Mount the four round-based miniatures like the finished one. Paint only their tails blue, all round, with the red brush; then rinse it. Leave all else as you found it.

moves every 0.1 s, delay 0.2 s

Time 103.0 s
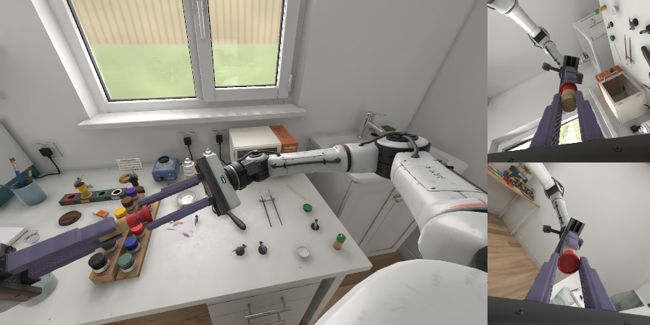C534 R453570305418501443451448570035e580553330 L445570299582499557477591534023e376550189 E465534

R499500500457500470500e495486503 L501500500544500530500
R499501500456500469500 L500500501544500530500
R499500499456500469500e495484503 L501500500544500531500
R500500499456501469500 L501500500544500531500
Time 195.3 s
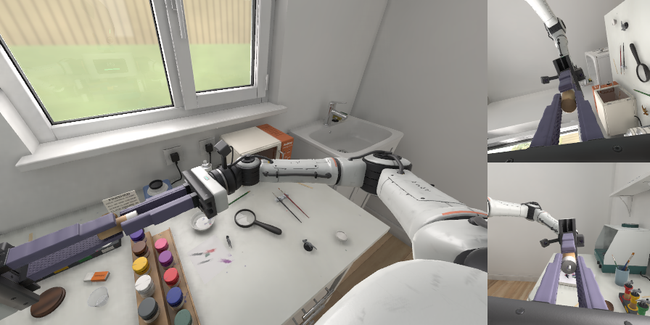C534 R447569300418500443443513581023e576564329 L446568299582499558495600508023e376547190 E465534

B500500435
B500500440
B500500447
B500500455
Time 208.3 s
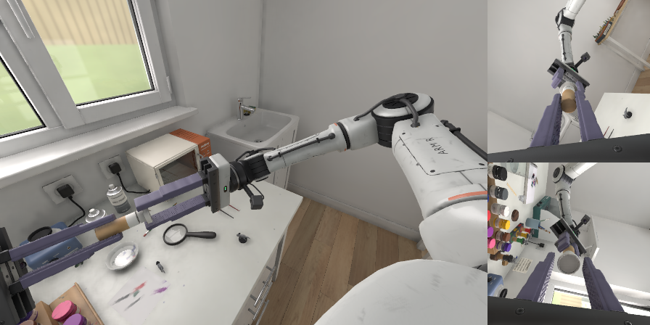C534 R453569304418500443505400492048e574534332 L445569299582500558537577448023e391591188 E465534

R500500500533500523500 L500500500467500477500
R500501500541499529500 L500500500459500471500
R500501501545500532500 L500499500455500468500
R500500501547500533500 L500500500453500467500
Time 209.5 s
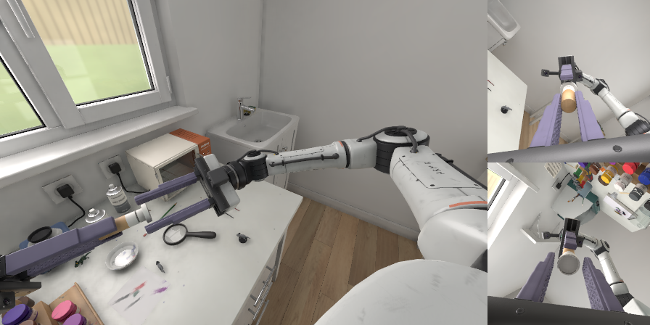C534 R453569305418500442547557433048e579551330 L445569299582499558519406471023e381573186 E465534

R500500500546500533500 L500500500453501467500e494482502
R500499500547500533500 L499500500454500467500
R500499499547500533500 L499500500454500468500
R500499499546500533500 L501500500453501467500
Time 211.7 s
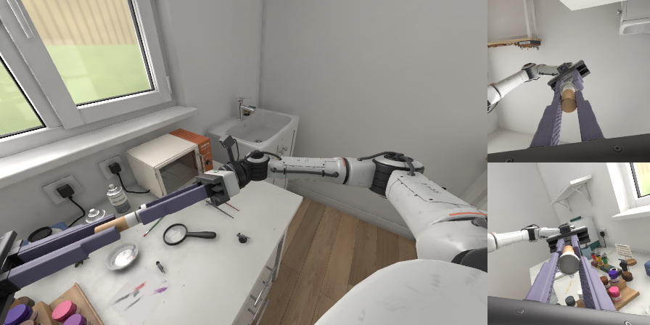C534 R453569305418500442452553569035e581564327 L445569299582500558442504582023e377558187 E465534

R500500500454500468500e497484505 L500500500545500532500
R500500500454500468500 L500500500547500532500
R500500500454500467500 L500500500547500532500e504513499
R500500500453500467500 L500500500547500533500
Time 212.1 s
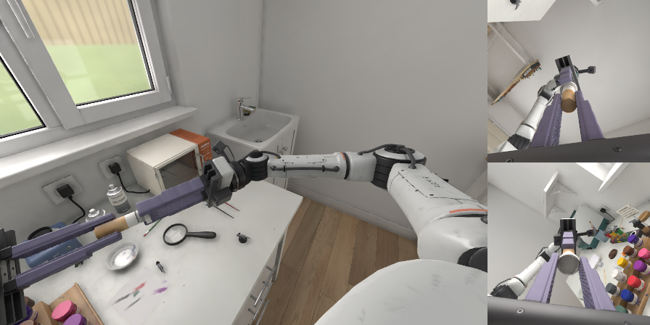C534 R452569305418500442484596523035e581559329 L445568299582500557455437564023e378563186 E465534

R500501499453500467500 L500500500547500533500
R500501499453500467500 L500501500547500533500
R500500500454500467500 L500500500547500532500
R500500499454500467500 L500500500547499532500
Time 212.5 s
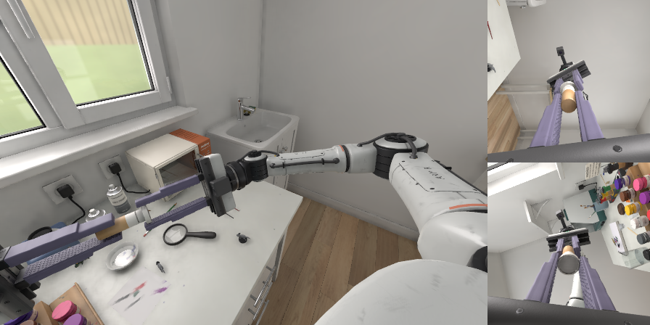C534 R452569305418500442532583454035e580553330 L445569299582500557499400501023e380570186 E465534

R500500500453500467500e495483503 L500500500547499533500
R500500500453500467500 L500500500547500533500
R500500500454500467500 L500500501547500533500e507515502
R501500500454500467500 L500500500547500532500
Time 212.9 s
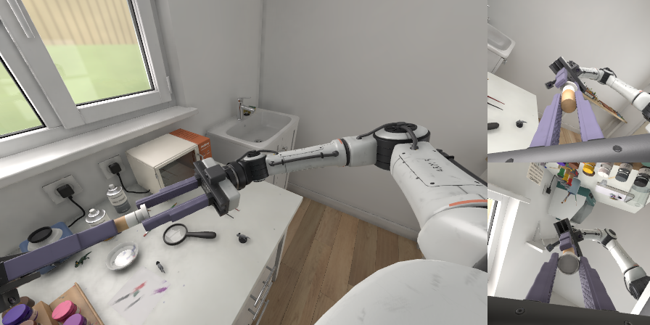C534 R452569304418500442557510419035e578547331 L445569299582500558544435438023e383577186 E465534

R501500499454500467500 L500500500547500533500
R500500500453500467500 L500500500547500533500
R500500500456500469500e494484501 L500500500543499530500
R500500500463500473500 L500500500538499526500
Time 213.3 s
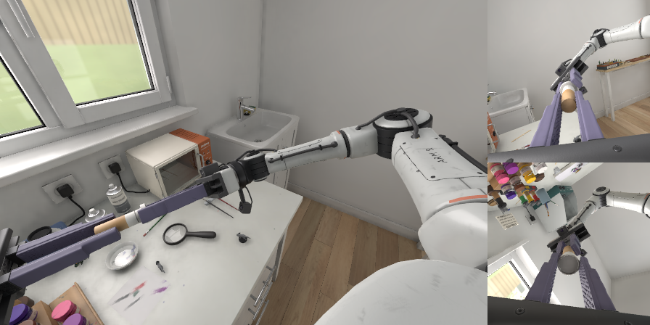C534 R453569304418500442542430441035e577540332 L445568299582500557557517419023e387585187 E465534

R500500500474500481500 L500500500527500519500
R500500501487500491500 L500500500512500509500
hold
hold
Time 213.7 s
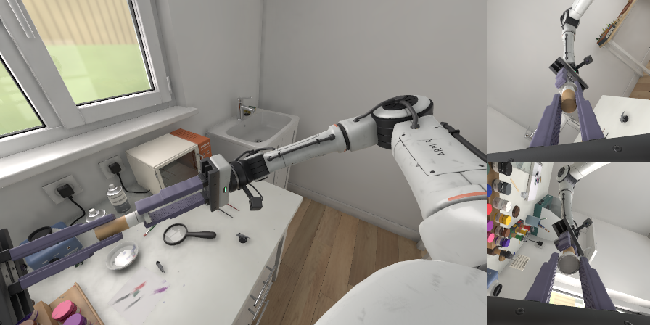C534 R453569304418500443507401489035e574535332 L445569299581500558539574446023e392591188 E465534

B499500500
B491500497
B477500491
B461501485
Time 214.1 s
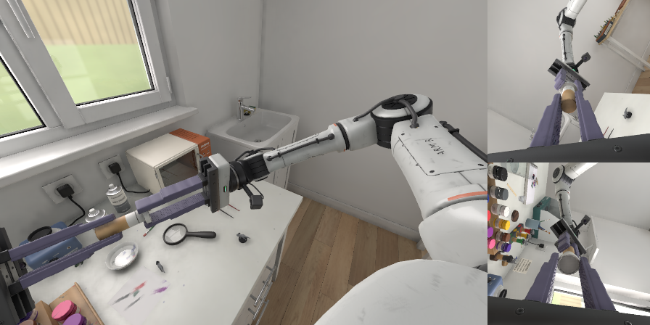C534 R453569304418500442505400492035e574535332 L445569299581500558538576447023e392591188 E465534

B450501481
B447501480
B450501481
B459500485
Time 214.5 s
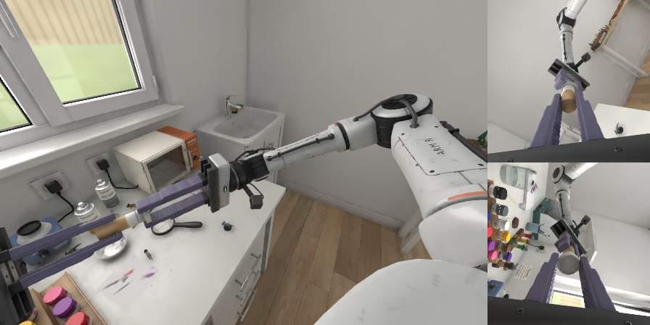C534 R453569304418500442506400492035e571535335 L445569299581500558538576447023e390591190 E465534

B474500490
B490500496
hold
hold
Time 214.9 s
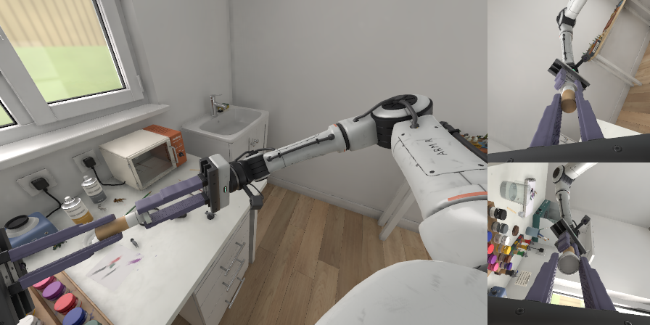C533 R452569304418500442506400492035e573535333 L445568299581500558538576448023e391591189 E465534

hold
R501499499
hold
hold
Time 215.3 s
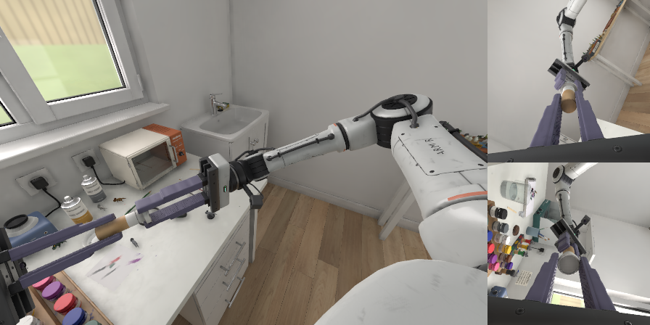C534 R453569304418500442505400492035e574535332 L445569299581500558538576447023e392591188 E465534

R500500500500500500513 L500500500500500500500
hold
hold
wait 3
R507500505
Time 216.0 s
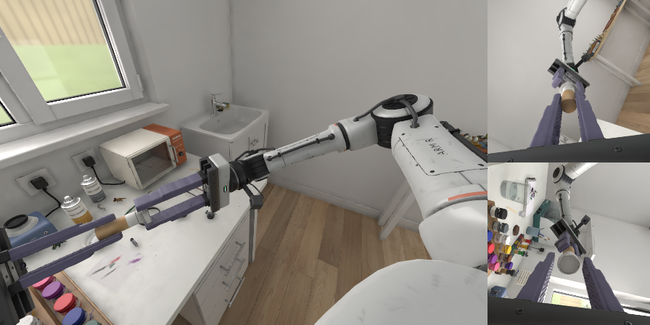C534 R453569304418500442505400492048e574535332 L445569299581500558538576447023e392591188 E465534

R519500514e516503495
R527507525505500497500e520502493
R528519536513499492500e516493493
R520531542522498486500e503487497
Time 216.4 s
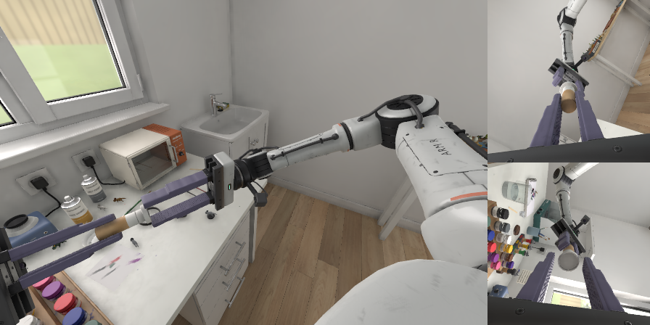C534 R457569307418500442505400492048e578535331 L445569299581500558538576447023e392591188 E465534

R508542544529496480500e483479503
R500548546533494477500e465470506 L500500500496500497500
R498548547534493476500 L499500500488500492500
R500547548533491475500e448474504 L499500500480500486500
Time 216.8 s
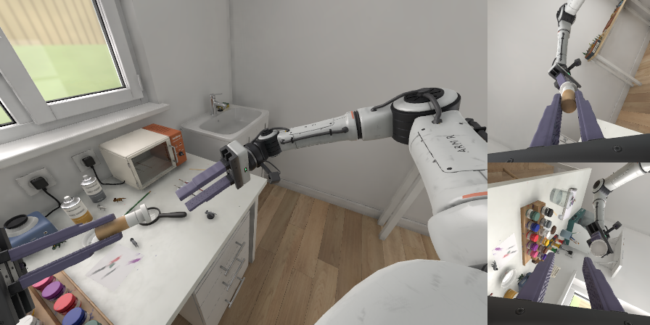C534 R465581324423533445487408463048e578530330 L445569299581500558538576447023e392591188 E465534

R502546549532489474500e442481502 L499500500473501480500
R502546549531487473500e439493501 L499500500469501478500
R502544549529486472500e436506499 L499500500470500479500
R502543544525487474500e440517497 L499500500475500482500
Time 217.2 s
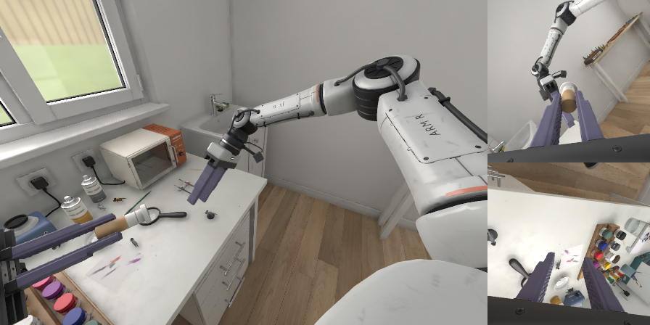C534 R465602346452580465468446422048e556519332 L445569299582500558550549429023e390588187 E465534

R501544536520489478500e448529497 L500500500482500487500
R500543525514492484500e462534497 L500500500489500493500
R500540513508495491500e476531498
R500529505504497496500e486521499
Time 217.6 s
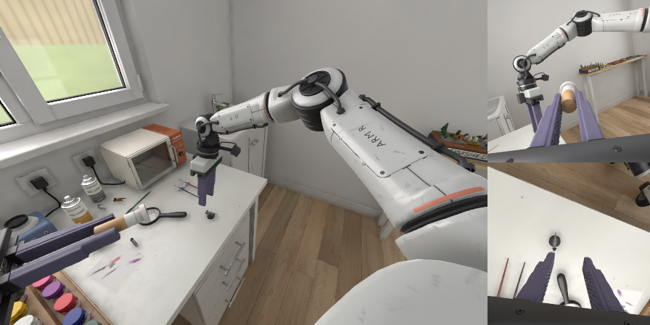C534 R467621365491599493473490404048e531527331 L445569299582500558557504418023e387584187 E465534

R500514501e494509500
Re500501500
hold
hold
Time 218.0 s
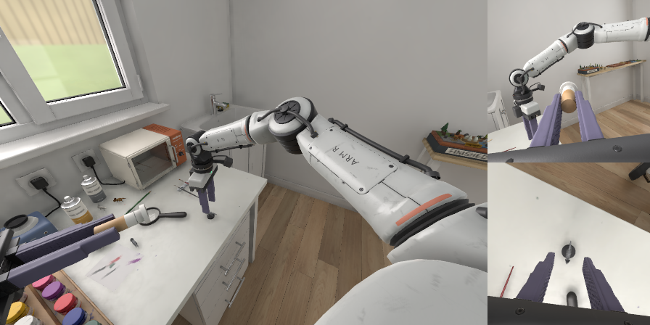C534 R467633369500600500478500403048e524537330 L445569299582500557557500418023e387583187 E465534

R499510500500502500490e501511501
R500520500500503500500e498519502
R501523500e497519501
R500520500500501500500e496514499
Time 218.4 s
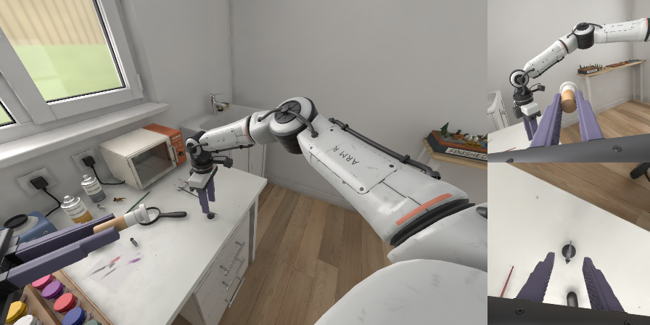C534 R466634369500600500477500403048e525538331 L445568299582500557557500418023e386583187 E465534

R500518500
R499514500
R499508500
hold
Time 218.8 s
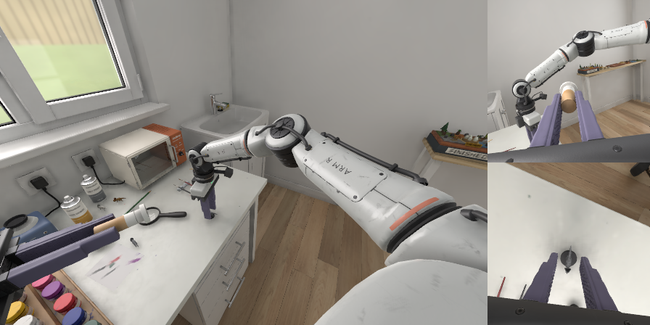C534 R467644369500600500474500403038e523545330 L445568299582500557557500418023e387583187 E465534

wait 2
R501500500500500500462
hold
R500500500
hold
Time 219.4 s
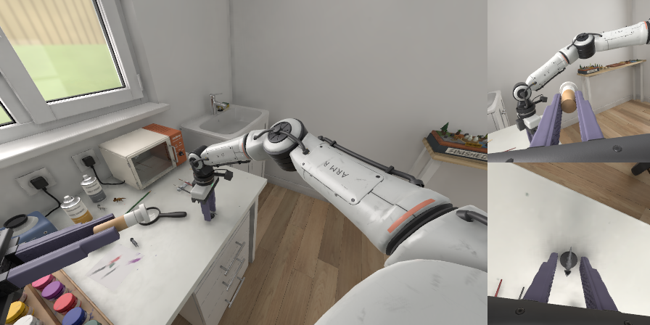C534 R467646369500600500475500403038e522546330 L445568299582500557557500418023e387583187 E465534

hold
hold
hold
hold
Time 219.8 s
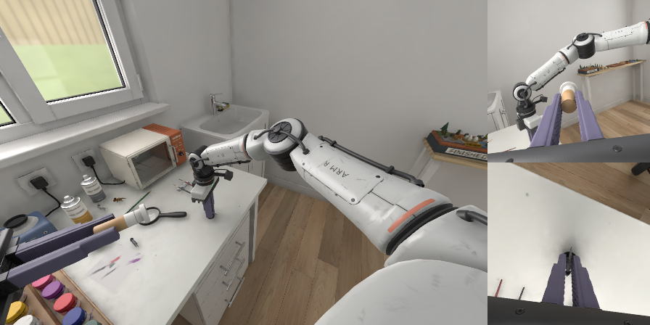C534 R467646369500600500475500403010e522546330 L445568299582500557557500418023e387583187 E465534

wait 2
R500483500
R500465498499500501500
R500451491496500507500
R500447481491500513500
R500448469484500520500
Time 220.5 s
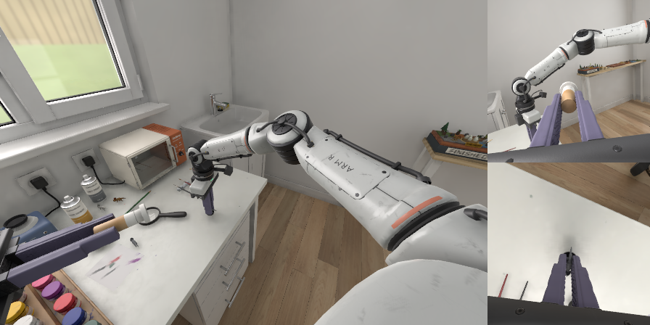C534 R467638368499600500475500403010e525541331 L445568299582500557557500418023e387583187 E465534

R500451459479500527500
R500450455477500531500
R501449453477499533500
R501448453477499533500
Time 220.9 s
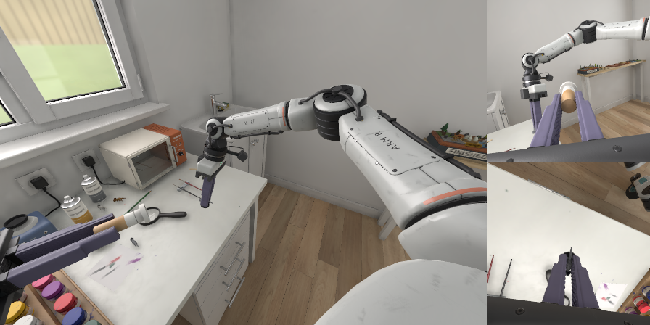C534 R467616356471594480478473406010e550532335 L445568299582500557557500418023e387583187 E465534

R502447455476500533500
R503446456476500533500
R504446457477499532500
R499450459479499529500
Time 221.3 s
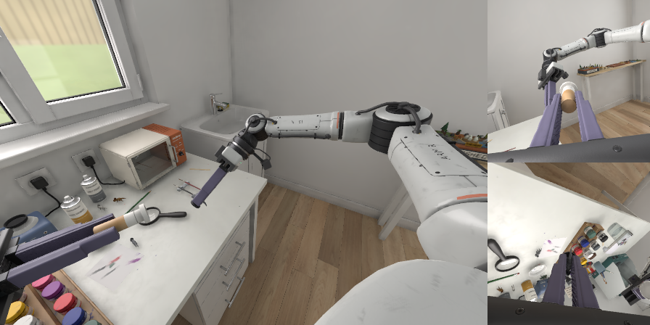C534 R467593335433558453501438422010e577540332 L445568299582500557557500418023e386583187 E465534

R491458461482500525500
R482474467488501517500e498511500
R479488475494500508500e491506504
R485496486
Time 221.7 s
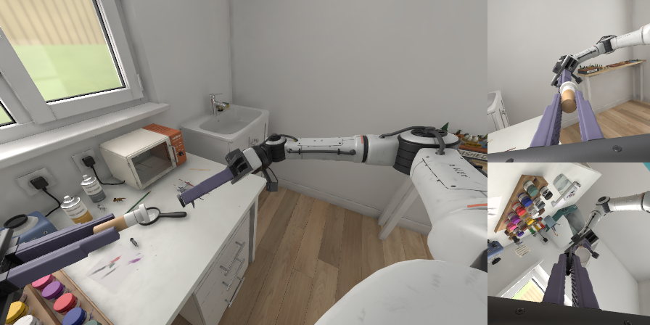C534 R466572317419509443532424443010e588550326 L445568299582500557557500418023e386583187 E465534

hold
R500500500
hold
R499500499
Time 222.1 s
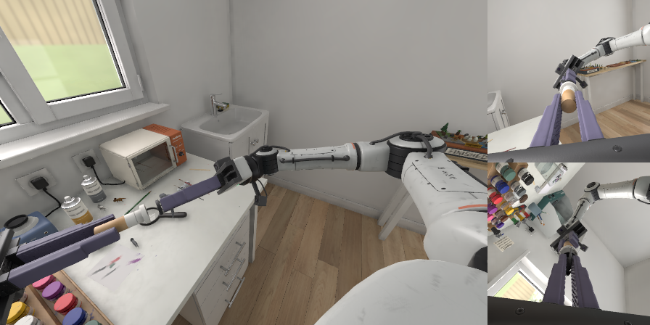C534 R460569310418500442537424447010e585552328 L445569299582500557557500418023e387584187 E465534

R494500495
R488501491
R487501491
R490500494
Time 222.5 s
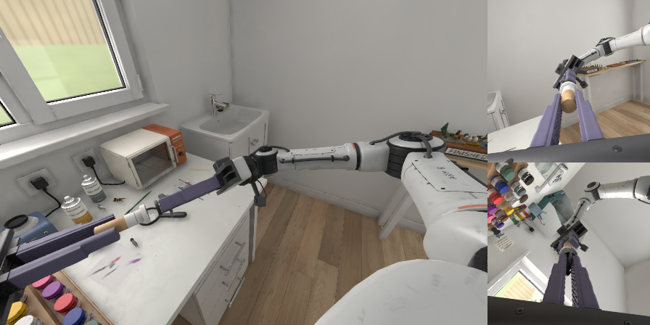C534 R459569309418500442537424447010e585552328 L445569299582500557557500418023e387584187 E465534

R492500495
R492500493
R493500494
hold
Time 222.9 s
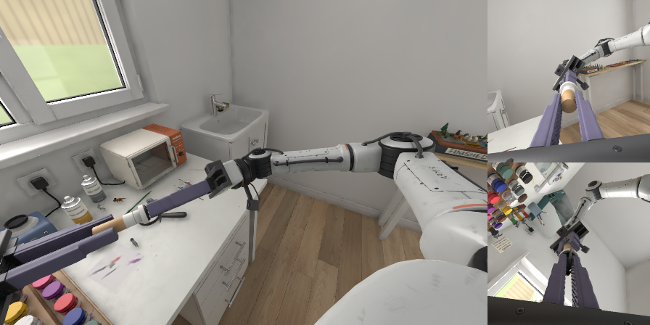C534 R455569307418500442537424447010e582553329 L444569299582500558558500418023e386583186 E465534

hold
R503499499500500500500
R508499503
R507500504
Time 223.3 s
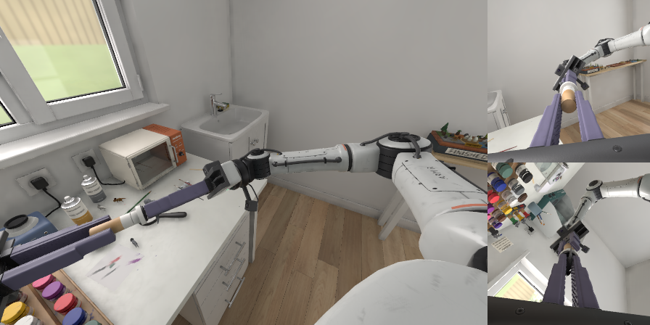C534 R454569307418500443537424447010e581553329 L443569299582500558558500418023e386583186 E465534

hold
hold
hold
hold
